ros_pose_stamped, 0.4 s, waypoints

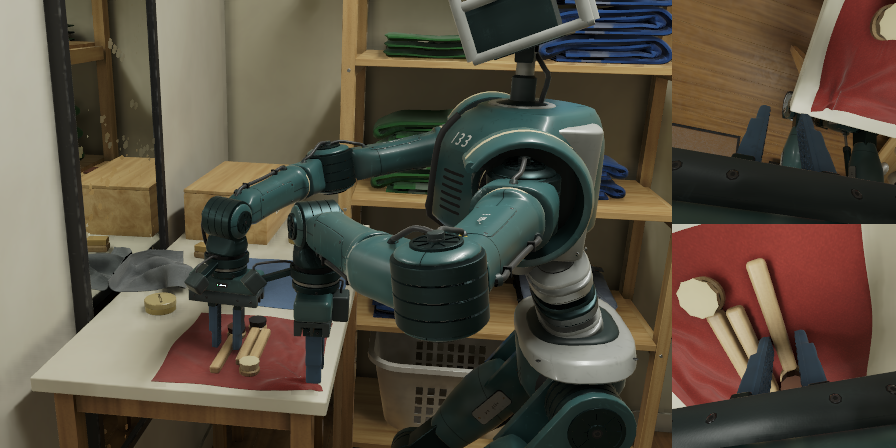R 478 119 20, 3 -1 -100, 100 -6 3, 24. L 312 262 62, 0 0 -100, 5 -100 0, 30. Base. Camera 191 1116 542, 11 -95 -30, -99 -12 2
right_pose: {position: {x: 0.4776, y: 0.1195, z: 0.0198}, orientation: {x: 0.727, y: 0.687, z: 0.006, w: 0.015}}
right_gripper: {position: 0.0240}
left_pose: {position: {x: 0.3119, y: 0.2617, z: 0.0621}, orientation: {x: -1.000, y: -0.025, z: 0.002, w: 0.002}}
left_gripper: {position: 0.0298}
base: {forward: 0.0000, left: 0.0000, turn_left: 0.000}

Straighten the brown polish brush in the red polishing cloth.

right_pose: {position: {x: 0.4776, y: 0.1194, z: 0.0198}, orientation: {x: 0.726, y: 0.687, z: -0.005, w: 0.007}}
left_pose: {position: {x: 0.3109, y: 0.2615, z: 0.0617}, orientation: {x: -1.000, y: -0.025, z: 0.002, w: 0.002}}
base: {forward: 0.0006, left: 0.0002, turn_left: 0.000}
